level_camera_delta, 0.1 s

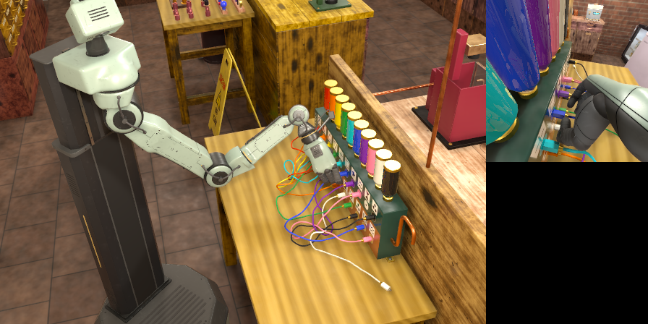R 262 1191 1436, 45 88 15, 9 12 -99, 14, tips 21 33 129, 23 81 131, 8 52 90, -14 49 80. Base. Camera 1331, -4 61 79, 100 6 0

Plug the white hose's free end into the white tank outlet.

R488493489499493503499t500500500i500499500m500500500r500500500 B500500500
